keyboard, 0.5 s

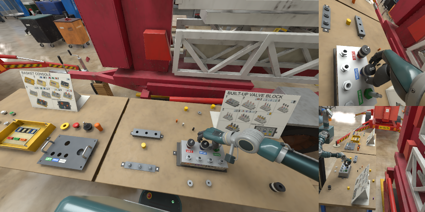R 249 575 225, 0 100 0, -70 0 72, 43, tips 16 16 124, 24 75 125, 6 74 125, -10 41 59, -22 40 53. Base. Camera 699, 0 76 66, 100 0 0

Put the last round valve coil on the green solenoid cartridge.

> a1 r1 s1 x1 thumb -1 1 0 ring 0 -1 5 little 0 0 3
